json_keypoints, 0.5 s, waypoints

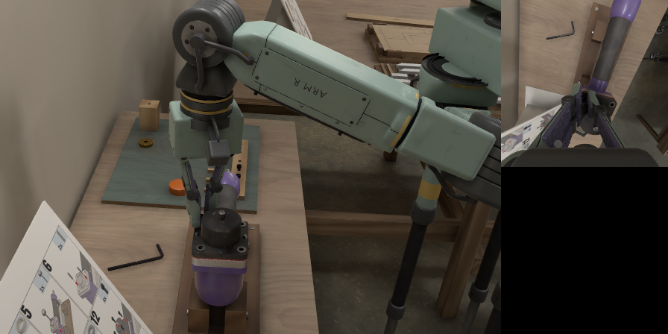R 704 119 191, 1 0 -100, -100 9 -1, 9. Camera 898 758 666, -32 -79 -52, -94 34 6
{"arm": {"points": [702.5, 119.9, 311.1, 718.5, 118.0, 191.3, 689.9, 120.6, 190.9]}}

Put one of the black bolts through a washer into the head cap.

{"arm": {"points": [702.5, 120.0, 310.1, 726.0, 117.3, 190.4, 682.4, 121.3, 189.8]}}
